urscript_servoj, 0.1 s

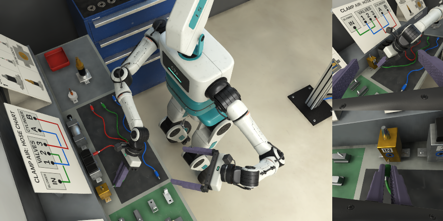R joints 79 -14 -90 64 -142 68 100, 593 197 50, 67 22 -71, -8 -93 -36, 12. L joints -18 60 62 113 126 -83 140, 374 365 294, 58 -75 -32, -80 -60 -5, 128. Torso joints 360. Base. Camera 651 733 1463, -27 -44 -86, -83 56 -2
servoj([1.3821, -0.2389, -1.5659, 1.1250, -2.4707, 1.1897, 1.7401]) # right
rq_move(231) # right
servoj([-0.3212, 1.0435, 1.0822, 1.9724, 2.2024, -1.4561, 2.4481]) # left
rq_move(0) # left
set_torso([0.360])
set_base([0.000, 0.000, 0.0000])

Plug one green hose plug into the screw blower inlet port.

servoj([1.3819, -0.2378, -1.5614, 1.1230, -2.4643, 1.1893, 1.7349]) # right
rq_move(255) # right
set_base([0.000, 0.000, -0.0001])
